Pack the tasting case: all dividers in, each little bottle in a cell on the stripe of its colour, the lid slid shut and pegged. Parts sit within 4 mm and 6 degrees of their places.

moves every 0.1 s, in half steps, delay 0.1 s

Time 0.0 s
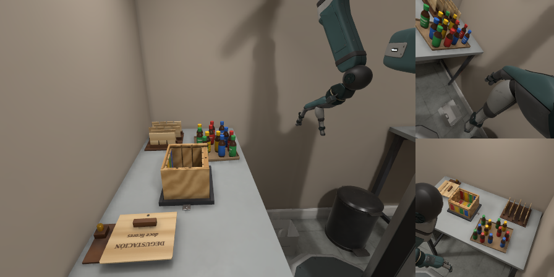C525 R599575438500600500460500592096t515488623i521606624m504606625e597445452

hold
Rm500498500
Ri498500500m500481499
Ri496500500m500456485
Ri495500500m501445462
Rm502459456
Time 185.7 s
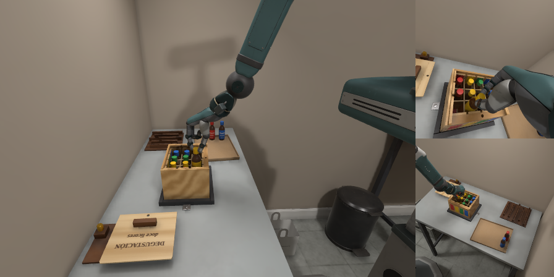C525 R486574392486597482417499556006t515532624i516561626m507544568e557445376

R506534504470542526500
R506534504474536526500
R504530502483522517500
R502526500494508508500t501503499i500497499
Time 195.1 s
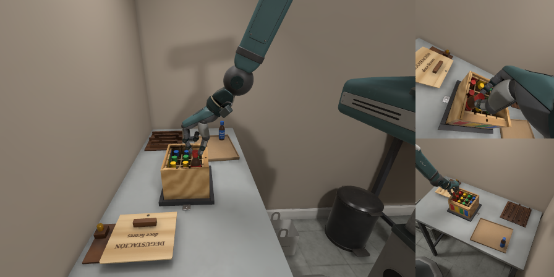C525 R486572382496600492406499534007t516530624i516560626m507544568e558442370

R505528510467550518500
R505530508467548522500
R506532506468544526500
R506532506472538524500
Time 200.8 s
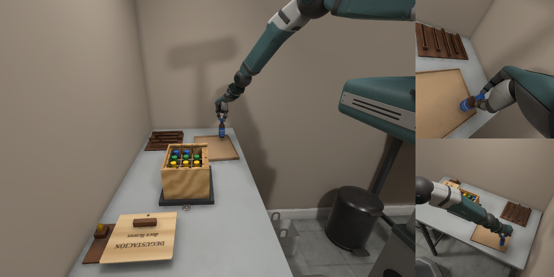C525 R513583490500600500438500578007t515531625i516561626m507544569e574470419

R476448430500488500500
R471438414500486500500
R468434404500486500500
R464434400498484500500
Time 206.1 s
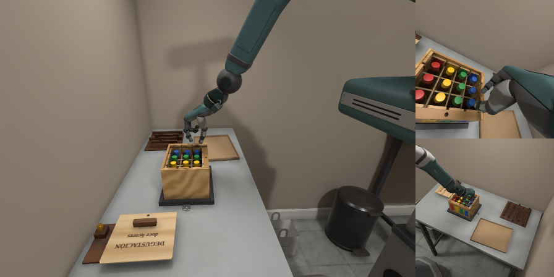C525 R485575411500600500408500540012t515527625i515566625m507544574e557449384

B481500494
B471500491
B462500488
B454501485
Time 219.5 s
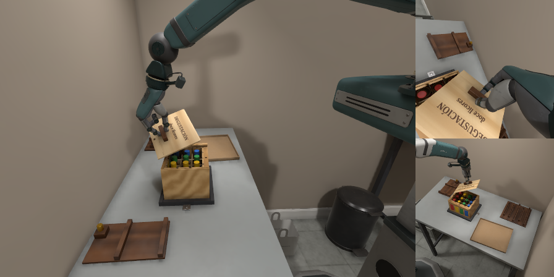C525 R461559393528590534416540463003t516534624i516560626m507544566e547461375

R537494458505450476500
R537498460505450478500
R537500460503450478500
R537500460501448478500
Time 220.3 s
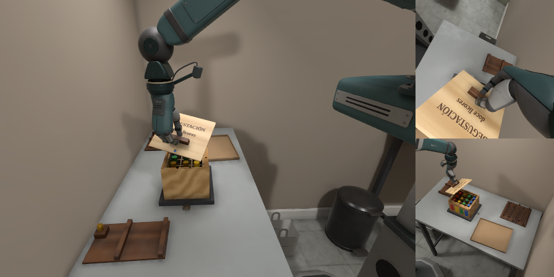C525 R475558377518580558479561423003t516534624i516560626m507544566e547458366

R536500462495448480500
R536500464493448480500
R538500464493450480500t500506499i501493498
R538498464491450479500
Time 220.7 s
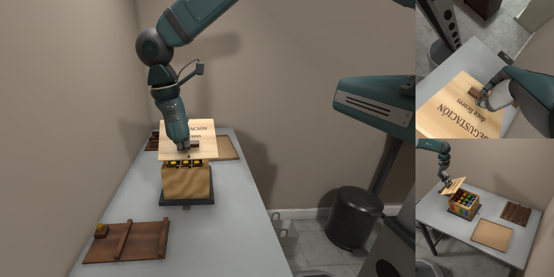C525 R482558370509579560513559420003t516534624i516560626m507544566e547456361

R538498464491450477500
R536498464489450477500
R536500464487450477500
R536498464487452479500
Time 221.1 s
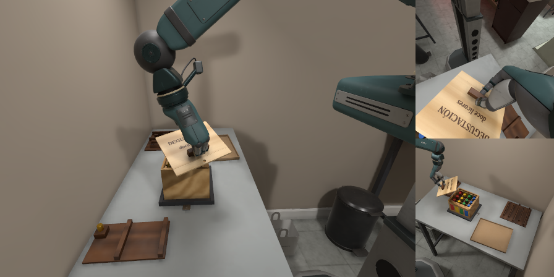C525 R490558361499584555555547430003t515534625i516559626m507544566e548456356

R536498466485452479500
R536498466483452477500
R536500466484452475500
R534502466482454475500
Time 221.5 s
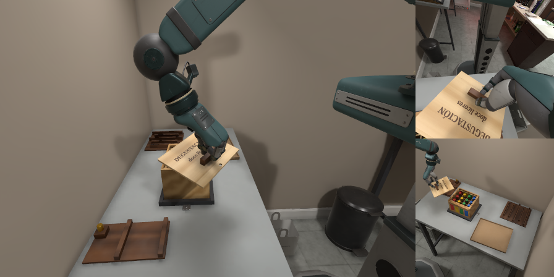C525 R497558354495589546580531448003t515534625i516559626m507544566e548455351

R534512468481456477500
R532528470481460479500
R526552474483466481500
R521576479487472483500
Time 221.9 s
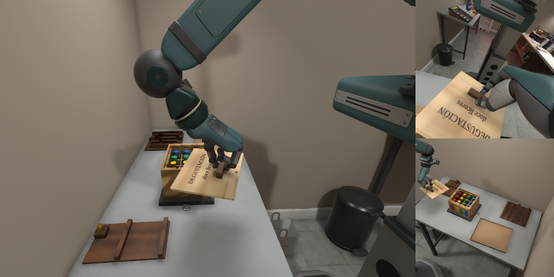C525 R505563346498595530597509477003t515534625i516559626m507544566e548458347

R515598487491482489500
R508610493494490494500
R504610496
R502604498498498500500
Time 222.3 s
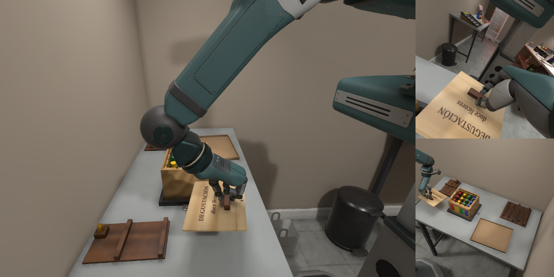C525 R508584343503597525599500489003t515534625i516559626m507544566e543473343

R502588500
R502566500
R500540500
R500522500
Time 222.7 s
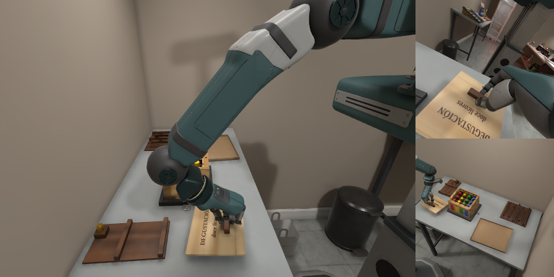C525 R508601343503597524599499490003t515534625i516559626m507544566e542490343

R500510500
hold
hold
hold
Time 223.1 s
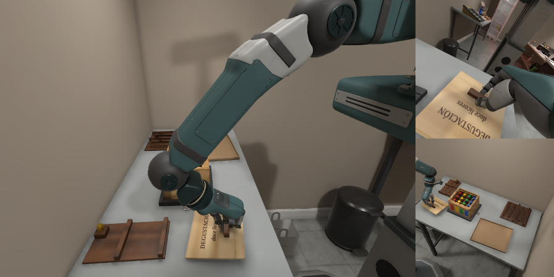C525 R508603343503597524599500490003t515534625i516559626m507544566e542493343

hold
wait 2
R500512500
R500524500t501505499i500496499
R500524502t500502500i500499500
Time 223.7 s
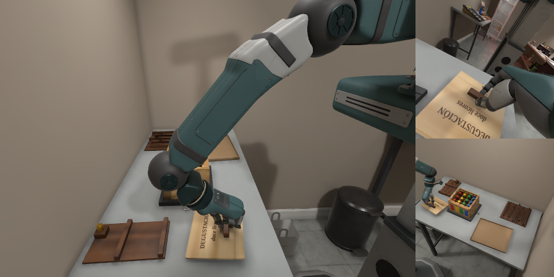C525 R508604343502597524599500490003t515534625i516559626m507544566e542494343

R500516500t500499500i500501500
R502508500t500496500i500503500
Rt500494500i500505500
R500500500t500493499i499508499m500500502
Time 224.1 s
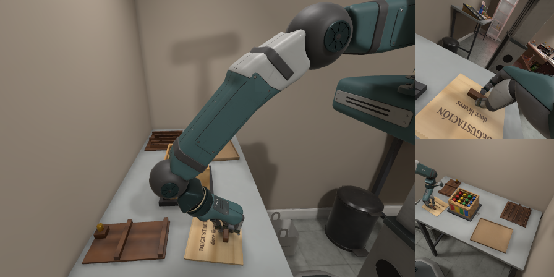C525 R508608343503597524599500490005t515532625i516561626m507544566e542498343

Rt500495499i499505499m499501504
Rt500498500
R500496500m500501503
R500478500i500499500m500500502
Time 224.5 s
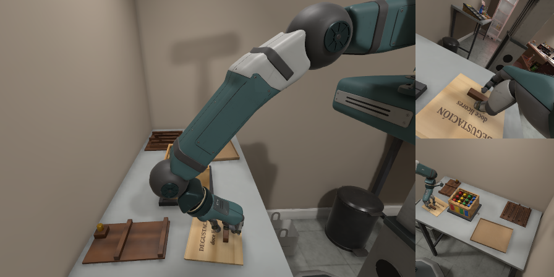C525 R508608343503597524599500490015t515526624i515568625m506545569e542498343

R500462500502502502500m500500502
R502468498507512508500m500500502
R504486498517524517500
R502494498522536525500
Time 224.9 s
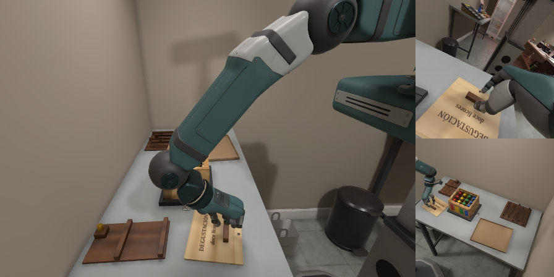C525 R508602343501597526599503486015t515526625i515567625m506545572e542491343

R502494498524544532500m500499501
R502494498524550534500
R502494498522552531500m500499501
R500494500518554531500m500499501
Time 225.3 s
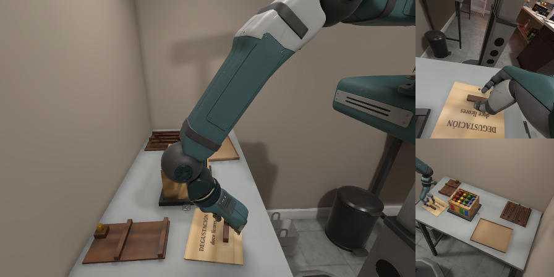C525 R508601343492591541590524463014t515526625i515567625m507544573e543481342

R498494500516554531500
R498494502512556531500
R500494502510558529500
R498494502508558529500
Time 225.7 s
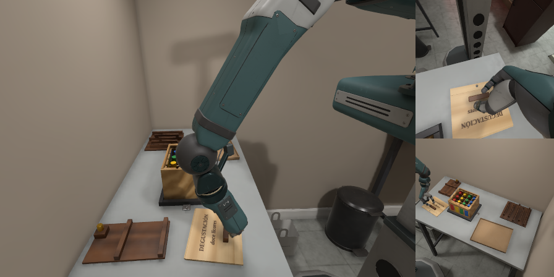C525 R508600343493582557556551435014t515526625i515567625m507543574e544472342

R498494502504558528500
R498494502502558528500
R498494504500560526500
R498494504496560526500
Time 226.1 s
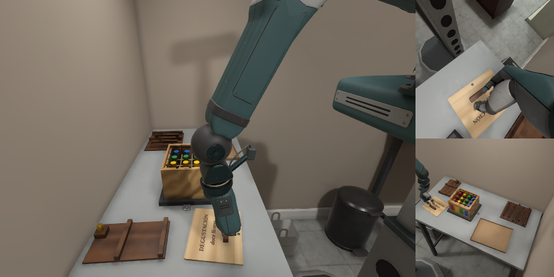C525 R508598343502579562513561422014t515526625i515567625m507543574e546465343

R498498504494560526500
R498498502493560524500
R498500502491560523500
R500500504489558523500
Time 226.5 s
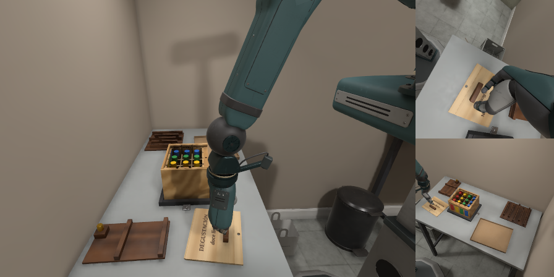C525 R508598344512582556473557423014t515526625i515567625m507543574e547460346

R500500506487558523500
R500500506483558523500
R502502504481558523500
R502502506479558523500
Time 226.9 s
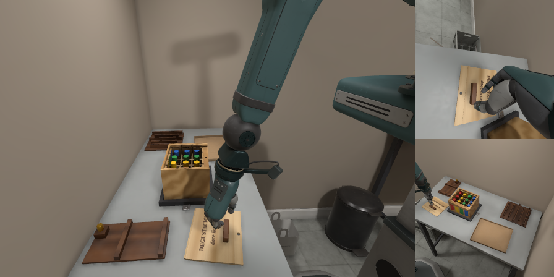C525 R507598344520590539429540442014t515526625i515567625m507543574e548457348

R502500506477556523500
R502500506475554522500
R502502506473554522500
R503502508471552520500
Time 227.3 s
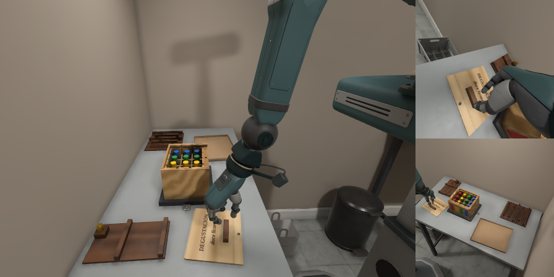C525 R507599344517597518408522468014t515526625i515567625m507543574e548456351

R503502508471548520500
R504502506475536516500
R502502504483524511500
R500502502490514505500
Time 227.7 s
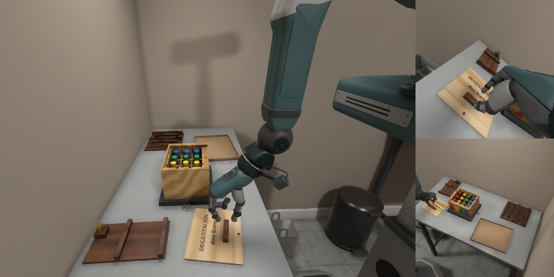C525 R508599345504600493400504500014t515526625i515567625m507543574e546459353

R502502500496506504500
R502500500498502502500
hold
hold
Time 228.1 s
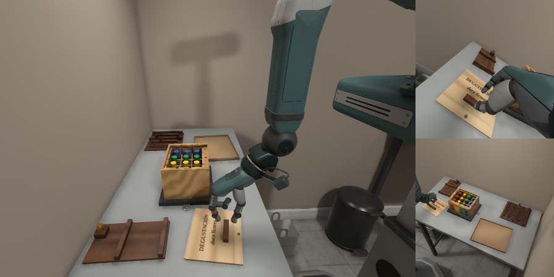C525 R507599344498599486400500509014t515526625i515567625m507543574e546460353

hold
hold
R502522502
R502540502
R502540502500502500500
